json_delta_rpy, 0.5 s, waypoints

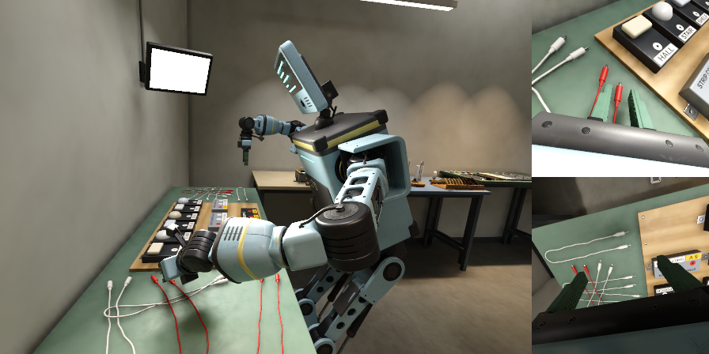R 354 -507 219, 0 0 -100, 0 100 0, 110. L 595 256 25, 44 -63 -64, -82 -57 0, 27. Base. Camera 454 924 443, -15 -97 -21, -99 14 5

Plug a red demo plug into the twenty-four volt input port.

{"right": {"position": {"x": -0.7, "y": -0.1, "z": -0.5}}, "left": {"position": {"x": 5.1, "y": -6.8, "z": -24.0}, "rotation": {"roll": 0.2, "pitch": 0.0, "yaw": -0.1}}, "base": {"forward": -0.6, "left": 0.4, "turn_left": 0.0}}
